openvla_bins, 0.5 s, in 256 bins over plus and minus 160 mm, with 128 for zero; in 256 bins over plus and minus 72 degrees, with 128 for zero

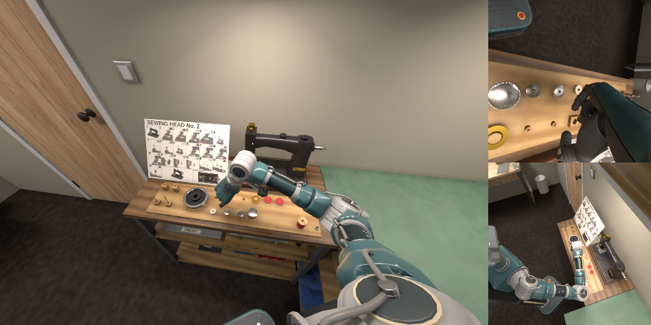R -51 136 678, 7 22 97, -69 71 -12, 23, tips 16 21 106, 17 73 107, 6 44 74, -10 40 66, -21 39 59. Base. Head -21 44. Camera 653, 0 -72 -69

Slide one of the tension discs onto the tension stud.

117 151 123 93 127 134 60 128 128 128 128 128 128 128 128 128 128 128 128 128 128 128 128 128 128 128 128
